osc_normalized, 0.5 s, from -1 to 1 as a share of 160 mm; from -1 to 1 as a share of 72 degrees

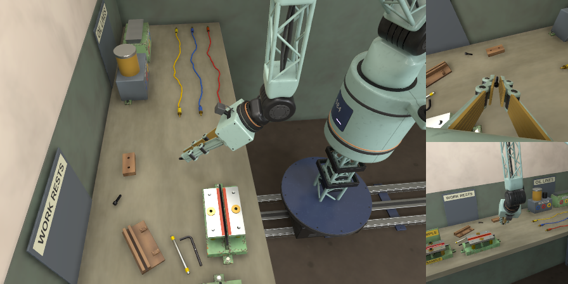R 730 192 88, 70 -10 -70, -32 -93 -20, 12. Base. Camera 718 784 849, -7 -64 -77, -100 10 0

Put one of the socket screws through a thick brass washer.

[-0.103, 0.381, 0.124, 0.256, 0.189, -0.257, 0.92, 0.000, 0.000, 0.000]
